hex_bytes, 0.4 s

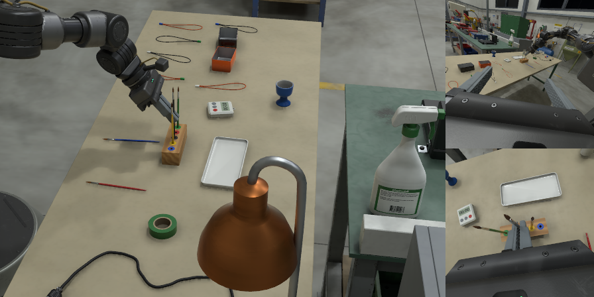R -107 919 1422, 62 78 -6, -10 0 -99, 4. L -481 759 2112, 58 7 -81, -81 2 -58, 110. Camera 1020, 1 58 81, 100 -2 0

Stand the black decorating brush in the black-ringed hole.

75A8088E1800800800FFF800800800800800800000
